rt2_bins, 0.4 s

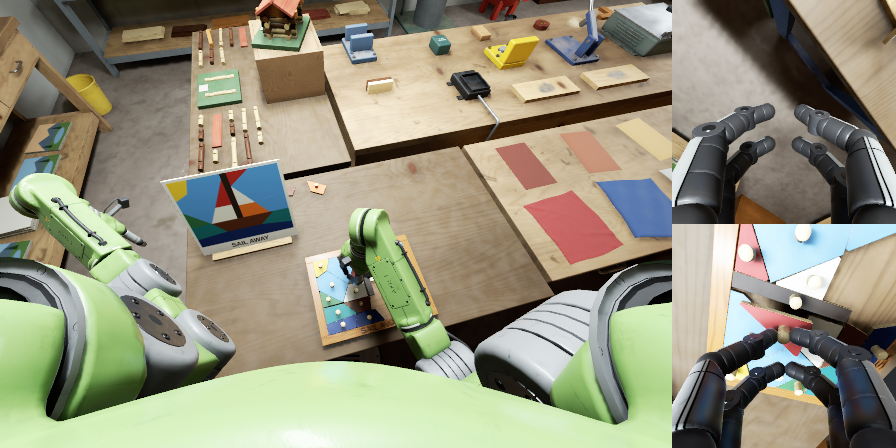R 323 -46 70, -5 8 -100, -83 -56 0, 9, tips 18 -12 146, 18 12 146, -18 8 144, -18 -7 144. L 382 591 110, 0 0 -100, -49 -87 0, 17, tips 18 17 146, 18 -16 146, -18 -16 146, -18 16 146. Base. Head 0 62. Camera 97 2 786, 47 0 -88, 0 -100 0

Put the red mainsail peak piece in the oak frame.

0 128 128 125 128 128 126 255 128 128 128 128 128 128 128 128 128 128 128 128 128 128 128 128 128 128 220 128 128 128 128 128 128 128 128 128 128 128 128 128 128 128 128 128
